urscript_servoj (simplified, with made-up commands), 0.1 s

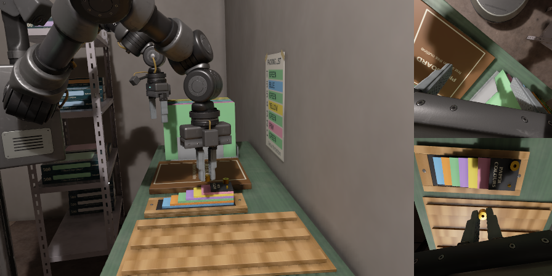R joints -26 129 9 114 -55 22 -128, 416 -498 107, 0 0 -100, 99 -14 0, 14. L joints 142 -13 -129 96 -31 45 -155, 455 -48 192, 0 0 -100, 0 100 0, 110. Torso joints 611. Base. Camera 87 -1175 349, 43 88 -20, 89 -45 -4
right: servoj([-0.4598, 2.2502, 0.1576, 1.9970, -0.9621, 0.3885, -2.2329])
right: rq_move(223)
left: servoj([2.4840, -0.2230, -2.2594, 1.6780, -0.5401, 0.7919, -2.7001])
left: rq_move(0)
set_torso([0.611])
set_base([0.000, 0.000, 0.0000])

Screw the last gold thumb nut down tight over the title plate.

right: servoj([-0.5666, 2.3379, 0.2000, 1.9008, -0.8901, 0.4381, -2.5212])
right: rq_move(255)
left: servoj([2.4829, -0.2225, -2.2603, 1.6771, -0.5397, 0.7925, -2.7011])
set_base([0.000, 0.000, -0.0002])
